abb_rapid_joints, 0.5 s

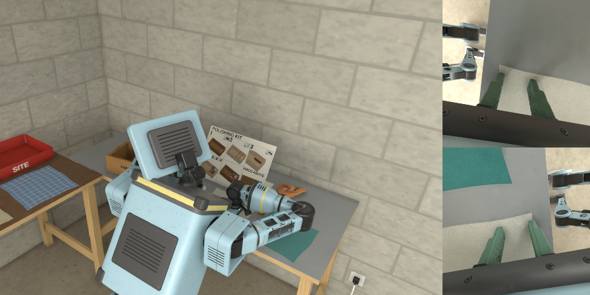R joints 123 35 -88 133 92 -91 8, 356 -110 16, 0 0 -100, -100 1 0, 39. L joints 131 34 -97 133 93 -84 9, 355 108 14, 2 1 -100, 100 0 2, 39. Torso joints 330. Base. Camera -798 -701 1137, 76 45 -48, 53 -84 6
T_ROB_R: MoveAbsJ [122.9,34.9,-88.2,132.7,91.6,-91.3,8.2], vmax, fine, tool0;
T_ROB_R: g_MoveTo 38.9;
T_ROB_L: MoveAbsJ [130.8,34.1,-96.6,133.1,93.0,-84.4,8.5], vmax, fine, tool0;
T_ROB_L: g_MoveTo 38.7;
Set_torso [330.1];
Set_base [0.0,0.0,0.0];

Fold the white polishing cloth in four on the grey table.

T_ROB_R: MoveAbsJ [122.4,34.9,-88.6,132.7,90.9,-91.1,8.1], vmax, fine, tool0;
T_ROB_L: MoveAbsJ [130.5,33.9,-96.8,133.0,92.6,-84.4,8.9], vmax, fine, tool0;
T_ROB_L: g_MoveTo 38.9;
